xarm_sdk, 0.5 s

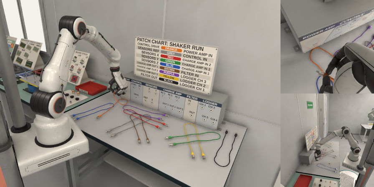R 552 333 82, -33 37 -87, 66 -56 -49, 0, tips 26 53 154, 26 80 156, 9 64 89, -14 61 79, -31 60 72. Base. Camera -87 -875 705, 54 74 -41, 82 -58 3
arm.set_servo_cartesian([552.2, 332.6, 82.3, -150.4, -3.6, 47.7])
arm.set_gripper_position(0)
arm.move_thumb(25.8, 53.2, 154.2)
arm.move_index(25.9, 80.0, 155.9)
arm.move_middle(9.0, 64.0, 89.0)
arm.move_ring(-14.1, 61.3, 79.4)
arm.move_little(-31.1, 59.7, 72.1)
base.move(0.0, 0.0, 0.0)

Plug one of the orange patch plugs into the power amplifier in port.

arm.set_servo_cartesian([574.5, 332.1, 59.4, -166.0, -6.5, 27.2])
arm.move_thumb(26.8, 68.5, 146.2)
arm.move_index(28.9, 65.4, 148.0)
arm.move_middle(9.0, 63.7, 89.3)
arm.move_ring(-14.3, 61.6, 79.1)
arm.move_little(-30.4, 59.3, 72.5)
base.move(-0.1, -0.1, 0.0)
